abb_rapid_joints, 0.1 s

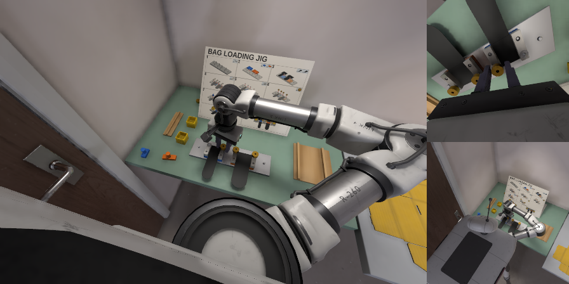R joints 54 100 -90 133 -82 83 95, 582 78 872, 0 0 -100, 29 96 0, 30. Torso joints 588. Base. Camera 241 20 1370, 57 16 -81, 27 -96 0
MoveAbsJ [54.1,99.8,-89.6,132.8,-82.2,83.5,95.1], vmax, fine, tool0;
g_MoveTo 29.7;
Set_torso [588.1];
Set_base [0.0,0.0,0.0];

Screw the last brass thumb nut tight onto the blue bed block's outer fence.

MoveAbsJ [54.4,100.3,-88.5,132.9,-81.1,83.9,95.0], vmax, fine, tool0;
g_MoveTo 35.7;
Set_base [0.1,0.1,0.0];
